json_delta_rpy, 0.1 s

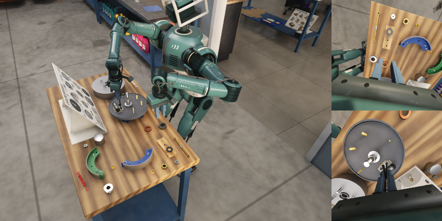R 484 61 145, 0 0 -100, 51 86 0, 4. L 384 359 207, -1 -1 -100, 100 1 -1, 22. Base. Camera 767 1065 947, -38 -64 -67, -87 50 1

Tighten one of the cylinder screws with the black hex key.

{"right": {"position": {"x": -0.6, "y": 0.7, "z": -0.1}, "rotation": {"roll": 0.2, "pitch": 0.0, "yaw": 13.0}, "grip": 0.00}}
